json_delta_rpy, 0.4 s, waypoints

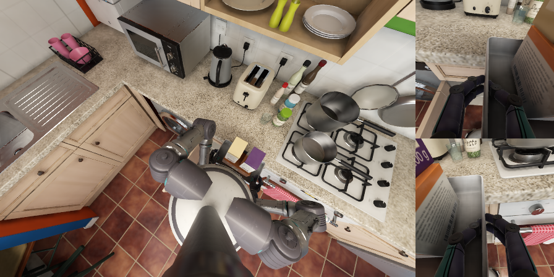R 241 -156 939, 87 1 -50, 0 -100 -1, 0, tips 0 -5 96, 8 4 97, -8 4 96. L 242 103 940, 87 0 -49, 0 -100 0, 0, tips 0 5 96, 8 -4 96, -8 -4 97. Camera 27 30 1720, 30 20 -93, 55 -84 0

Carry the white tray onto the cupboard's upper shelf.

{"right": {"position": {"x": -14.3, "y": -5.4, "z": -112.4}, "rotation": {"roll": -0.2, "pitch": -0.1, "yaw": -0.1}, "thumb": {"thumb_x": 0.0, "thumb_y": 18.4, "thumb_z": -12.1}, "index": {"index_x": 0.0, "index_y": -15.4, "index_z": -8.7}, "middle": {"middle_x": 0.0, "middle_y": -13.1, "middle_z": -7.3}}, "left": {"position": {"x": -15.5, "y": -3.9, "z": -112.7}, "rotation": {"roll": -0.1, "pitch": -0.1, "yaw": 0.0}, "thumb": {"thumb_x": 0.0, "thumb_y": -17.6, "thumb_z": -10.8}, "index": {"index_x": 0.0, "index_y": 12.5, "index_z": -6.8}, "middle": {"middle_x": 0.0, "middle_y": 12.9, "middle_z": -7.2}}}
